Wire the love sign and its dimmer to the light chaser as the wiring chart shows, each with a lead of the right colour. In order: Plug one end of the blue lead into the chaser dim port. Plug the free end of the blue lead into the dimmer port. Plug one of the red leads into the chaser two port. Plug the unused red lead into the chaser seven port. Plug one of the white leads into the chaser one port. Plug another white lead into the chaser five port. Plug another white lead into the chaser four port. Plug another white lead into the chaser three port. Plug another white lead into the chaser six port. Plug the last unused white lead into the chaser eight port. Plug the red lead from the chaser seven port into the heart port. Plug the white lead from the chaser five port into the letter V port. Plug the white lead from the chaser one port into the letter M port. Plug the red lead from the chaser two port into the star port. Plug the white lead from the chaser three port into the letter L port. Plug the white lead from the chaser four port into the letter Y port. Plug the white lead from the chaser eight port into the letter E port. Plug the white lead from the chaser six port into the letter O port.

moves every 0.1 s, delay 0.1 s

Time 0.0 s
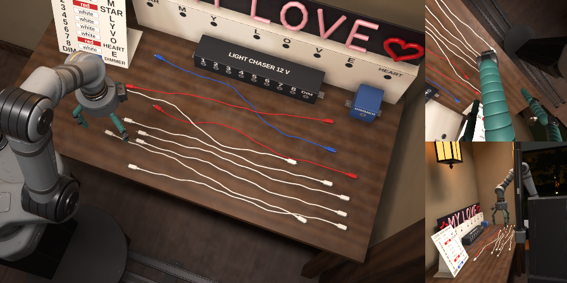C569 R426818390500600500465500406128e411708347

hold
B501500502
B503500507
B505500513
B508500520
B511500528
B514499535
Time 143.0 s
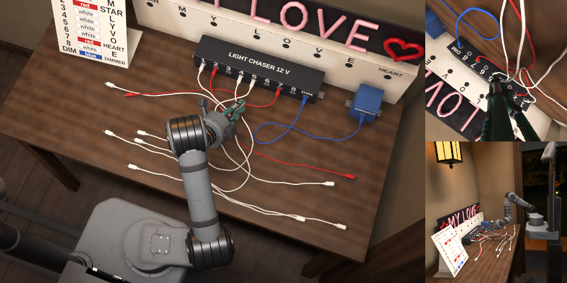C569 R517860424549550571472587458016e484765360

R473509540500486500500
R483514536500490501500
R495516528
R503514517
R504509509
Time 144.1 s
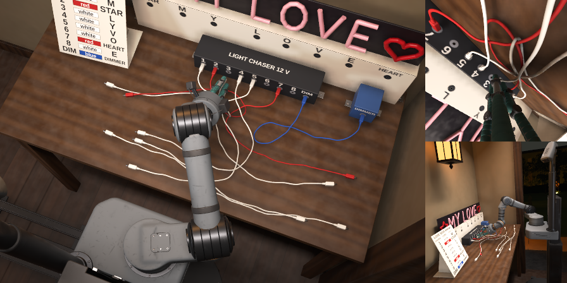C569 R506868447531551580482586453016e486775371

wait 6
R501500501
R503500505500499500500
R505500510
R504500510
R502501507
R503500507
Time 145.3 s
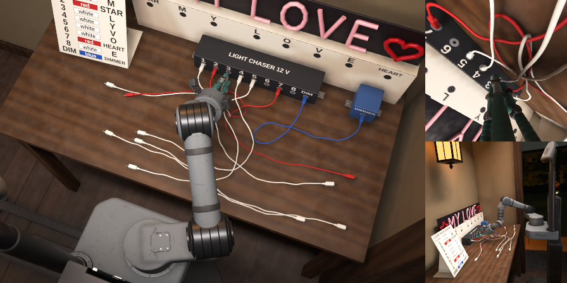C569 R508868450531551581482586452016e487775373

R504499509
R504499510
R504499512
R504500512
R504500511
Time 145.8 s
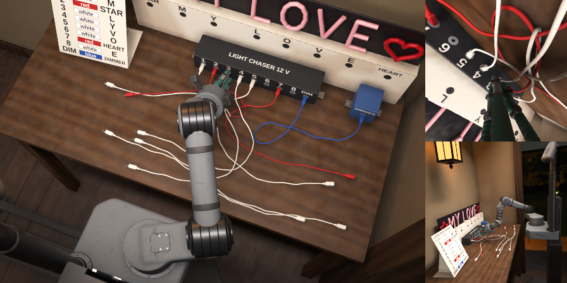C569 R509868453530552580482585451016e489775374

R503499509
R503499508
R501499503
R500499498
R499499497
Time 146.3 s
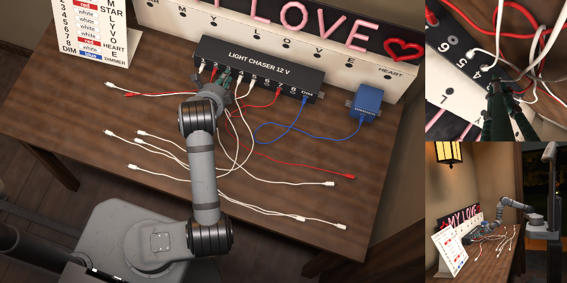C569 R509869454530552580482585451016e489775374

hold
hold
hold
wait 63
R499499498500500500510
R500499499
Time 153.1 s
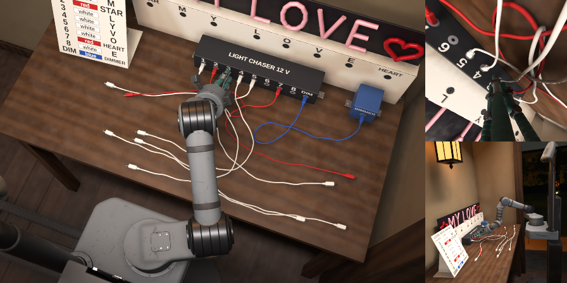C569 R509869454531551581482586453016e489776374

hold
R500500500
hold
R499499499
R499495497
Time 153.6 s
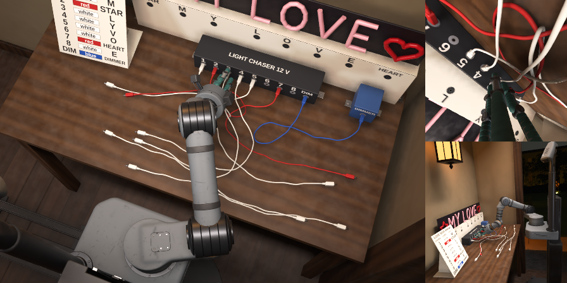C569 R509868453531551581482586453026e489776374

R498491493500499500500
R494487484500495500500
R490485475500491500500
R487487467500486500500
R485492464500483500500
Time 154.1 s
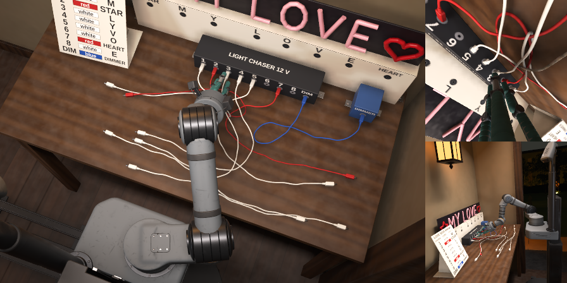C569 R505862445523550583487586451026e490770368

R482496463500481500500
R477498464500480500500
R472499466500480500500
R468500469500480500500
R464501474500480501500
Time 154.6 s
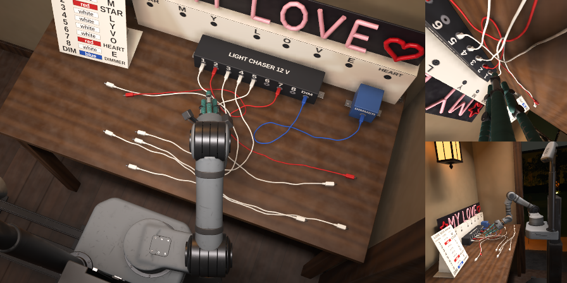C569 R493860426494550586505587450026e497765356

R461501478500480501500e505500492
R460501480499480500500e502500493
R459501481500480500500e501500499
R458501482500480500500
R459502482499480500500
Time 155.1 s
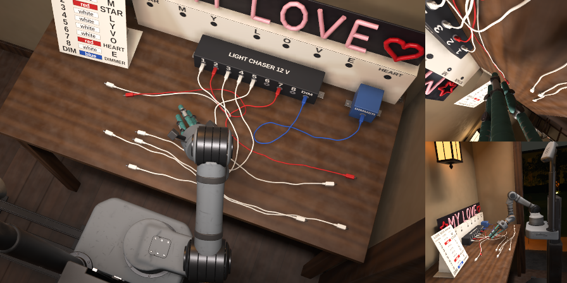C569 R472860415464550579522587455026e498765352

R459501481500480500500e496502500
R459502481500481501500e495504502
R459501480500481501500e493502507
R460502482500480500500
R459503483500480500500
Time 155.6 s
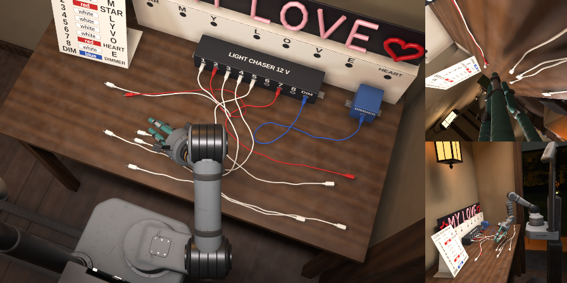C569 R449861405438550561536587465026e495765354

R460506484500481500500
R462510488500482500500
R467515493500485500500
R476516499500491500500
R484514502500496500500
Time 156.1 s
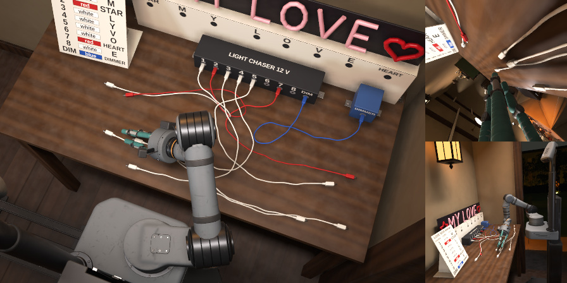C569 R429866399422550539545587478026e488770364

R491509503
R495505502
R498502501500500500500
R500501500
hold
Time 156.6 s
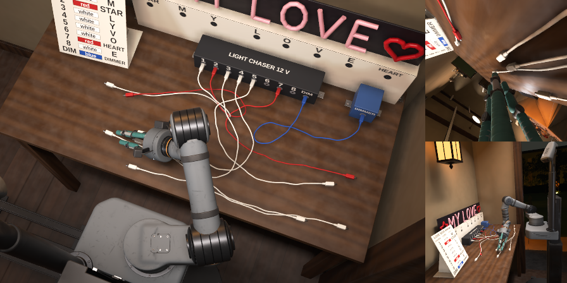C569 R426870400422550537545587479026e484774368

hold
hold
R492501504
R483503507
R477505509
R477507510e481507502
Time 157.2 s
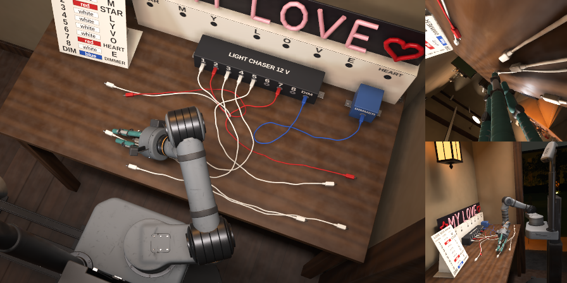C569 R421871403422550537546587479026e481775369

R482509508e485510502
R490511505500501500500
R495509502
R498507501
hold
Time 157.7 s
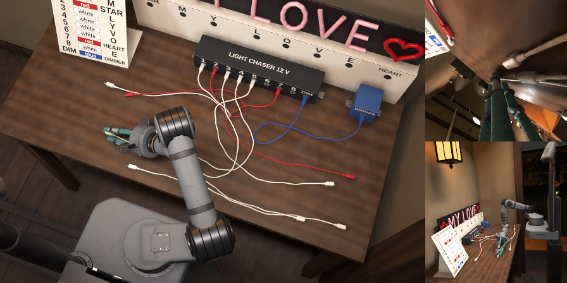C569 R414876406422550537545587479026e474780371

R500501500
hold
hold
R500502501500500500483
R500503501
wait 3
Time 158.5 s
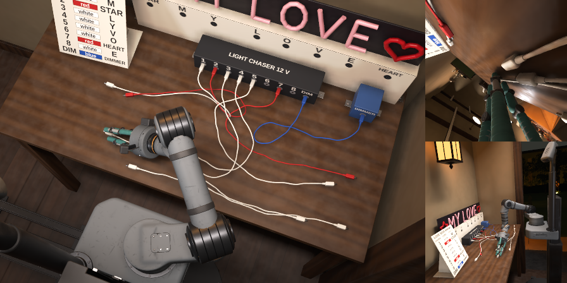C569 R414876406421550537545587479025e474781371

R501501502
R503496501
R506490502500501500500
R512480503500504500500
R519472504500508500500
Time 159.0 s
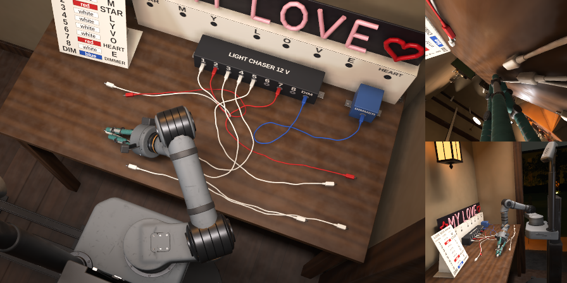C569 R415875406422550538545587478016e475780371

R529472506500512500500
R539476509500516500500
R546485510500517501500
R550493511500518501500
R552497512500518500500e521498484
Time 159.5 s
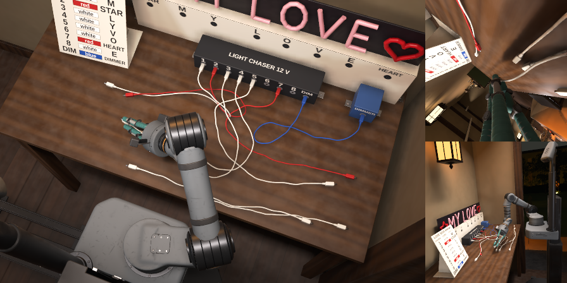C569 R433862410433550555539587468016e484767361

R550498511500518500500
R550498510500518500500
R551499510500518500500
R551500511500518500500
R551500511500518499500
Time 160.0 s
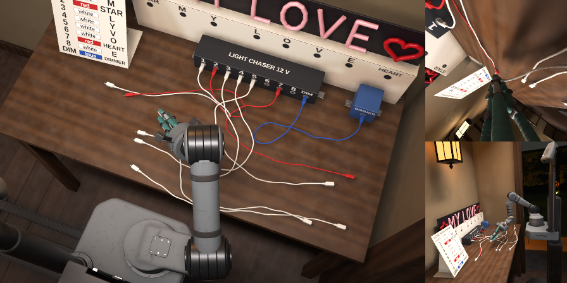C569 R461861415455550574525587457016e494766353

R551499510500518499500
R551498510500518500500
R552498510500519500500
R552499510500519500500
R551499510500518500500
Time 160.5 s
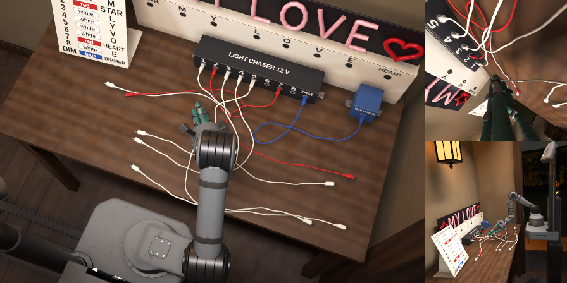C569 R489860420483550585510587451016e501765349

R551499509500518499500
R552499509500518499500
R551499509500519500500
R550500511500519500500
R548503513500518499500
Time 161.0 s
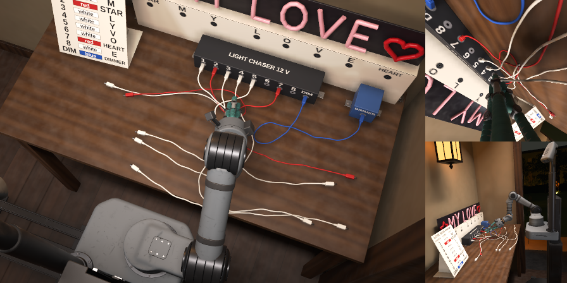C569 R518860424512550586493586450016e506766349

R541510517500514499500
R532515519500510500500
R520516518
R509514514
R502509509500500499500
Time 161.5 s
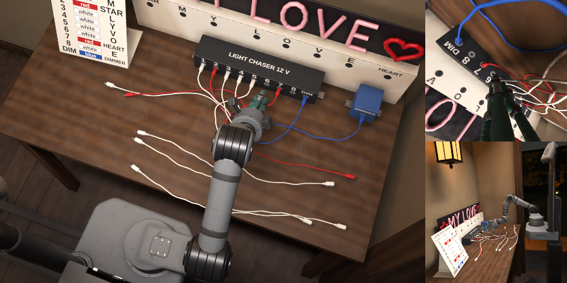C569 R538866433531550581481586453016e511772356

R500504505
R500502502
hold
hold
hold
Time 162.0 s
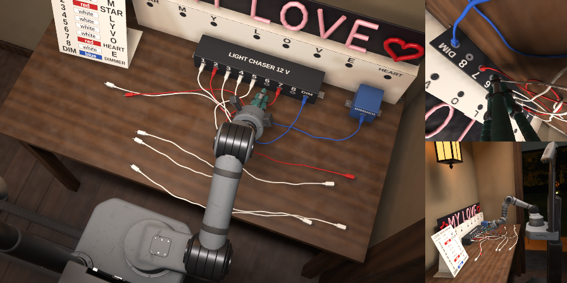C569 R539868435531550581482586453016e511775358

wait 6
R501501505500502500500
R502501510
R502501510500502500500
R502501507
R503500506
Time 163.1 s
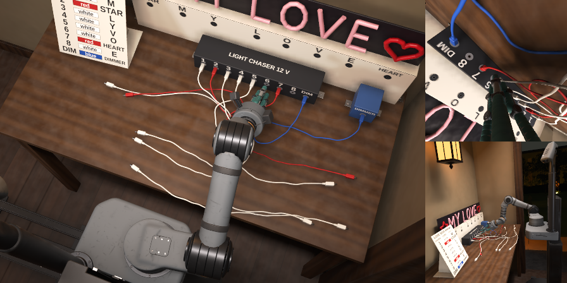C569 R540869438533550580481586453016e510776360

R504500508
R504499510
R504499512
R504499512
R504500512
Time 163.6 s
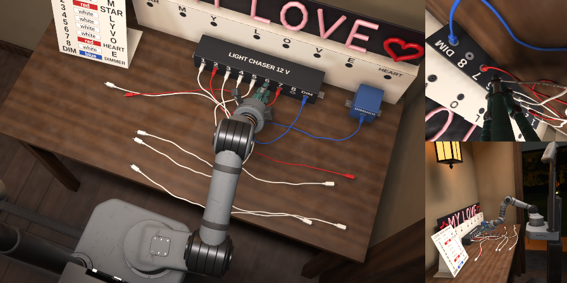C569 R541869441533551579480586453016e511776362

R503499509
R503499508
R501499504
R499500499
R499500498
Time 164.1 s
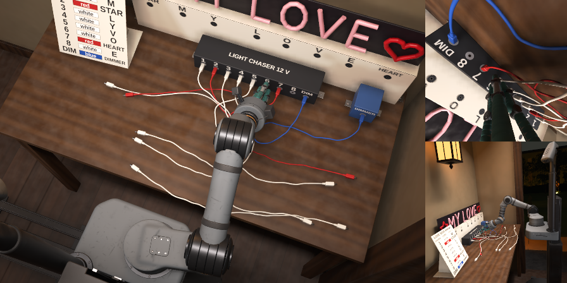C569 R541869442533551579480586453016e511776362

hold
hold
hold
hold
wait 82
R499499499500500500510
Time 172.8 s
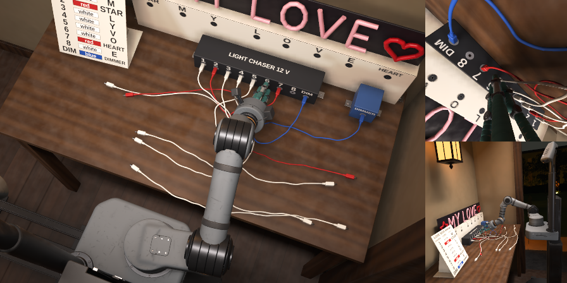C569 R541869441533550580481587454016e511777362

R500499499
hold
hold
hold
hold
R499495500
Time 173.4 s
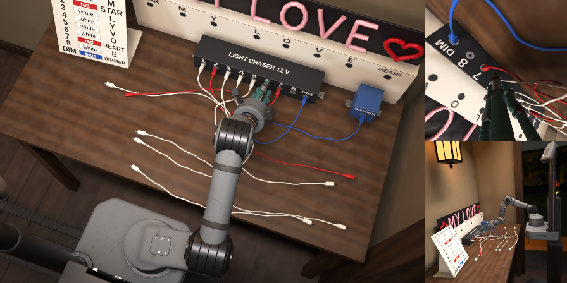C569 R541869441533550580481587454026e511777362

R499488499
R499477497500498500500
R498466496500496500500
R498457496500490500500
R497452496499485500500
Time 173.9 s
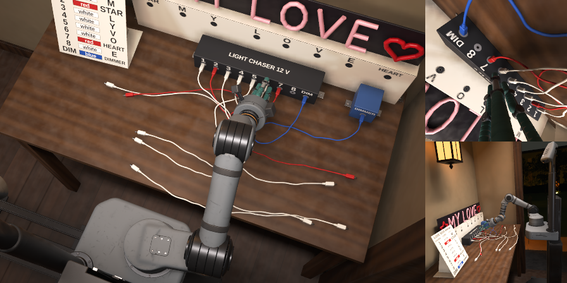C569 R540859440531550581482587454026e511769357

R496450493499483500500
R494450491499482500500
R487457485499481500500
R479465478499481500500
R469478471500481500500
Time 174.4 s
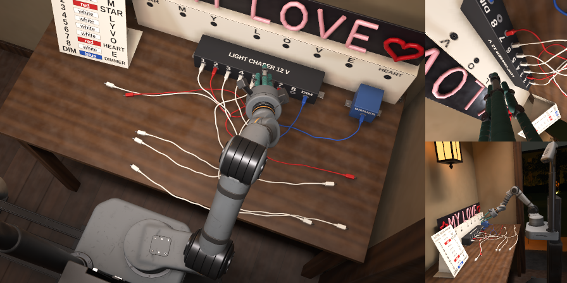C569 R536833436505551586498586449026e515751338

R463490467500482500500
R460497466499481500500
R460500466499481500500
R460502465499481501500
R459502465499481501500
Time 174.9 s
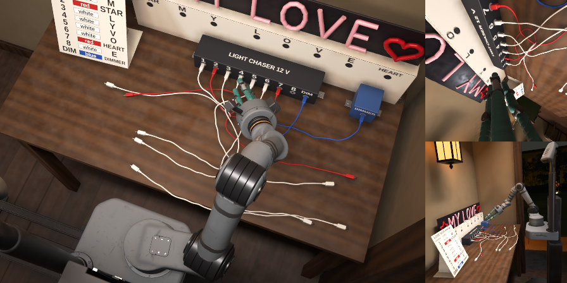C569 R517826419478551583516586451026e513744325

R459501465499480500500
R459501465499480500500
R461501465499481501500
R460502464499481501500
R460501464499481500500e495499492
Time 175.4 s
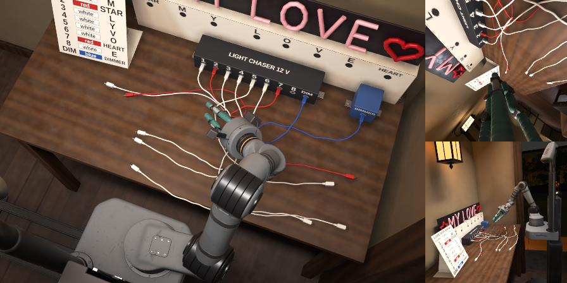C569 R495827400451552570531585458026e511742319

R460501464499480500500e495500493
R460501464499480500500
R460501464499481501500
R460501464499485501500e490499491
R460503464499488500500e486500484
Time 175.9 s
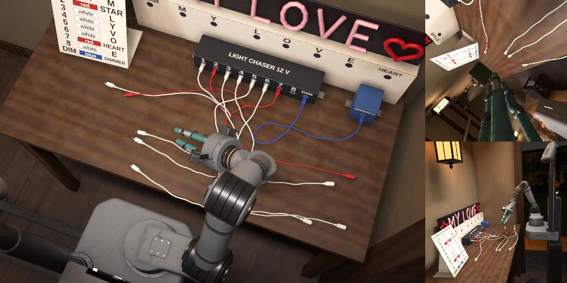C569 R474827381431553550544585470026e507740315

R461512466e486502490
R464523473500497501500e489508501
R474536485
R482546493
R488552499
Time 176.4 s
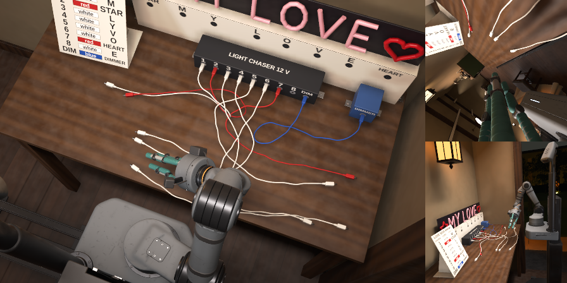C569 R454836367426553542546585475026e501744314

R491552503499500500500
R493549503
R494543503
R495534502
R497523502e499520518
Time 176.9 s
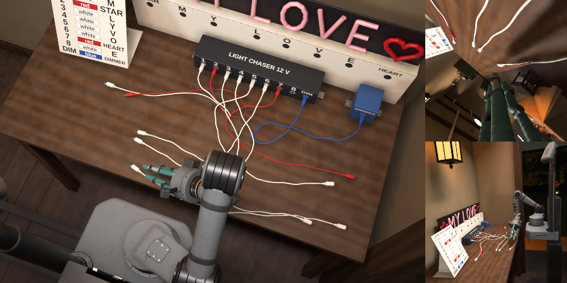C569 R449862368425552541546585475026e504765337

R498513501e499511512
R499507500e499505506
hold
R500501500
hold
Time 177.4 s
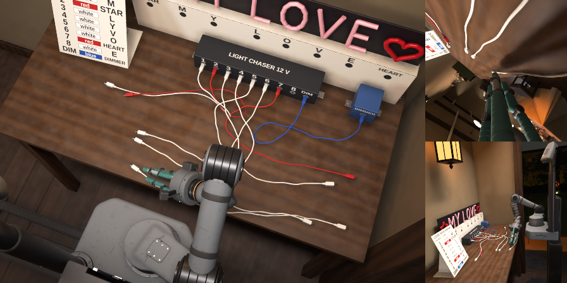C569 R448869368426553541546585475026e504772343

hold
hold
hold
R492501504
R483503508
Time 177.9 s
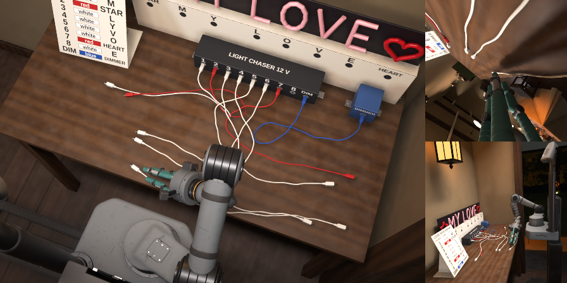C569 R448870369426553542546585474026e504772343

R477506511e476507515
R476508512e474508516
R482510510e480511513
R489511506500501500500e486512512
R495509502e493511510
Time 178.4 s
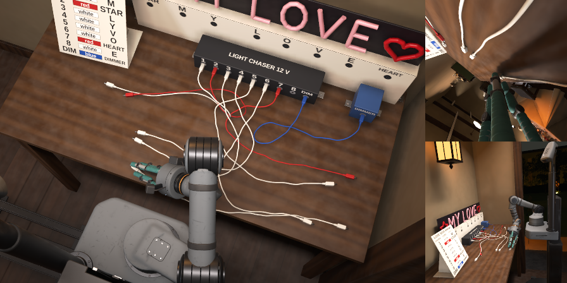C569 R437874375426553541546585474026e493775350

R498507501e496508507
R500503501
R500502500
hold
hold
R500502499500500500483
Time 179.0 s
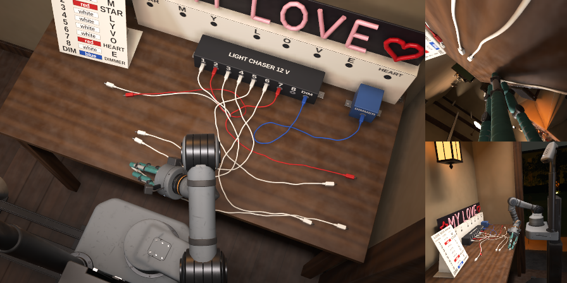C569 R437876375426553542546585474026e491779354

R501503499
R501503499
hold
hold
R501500501
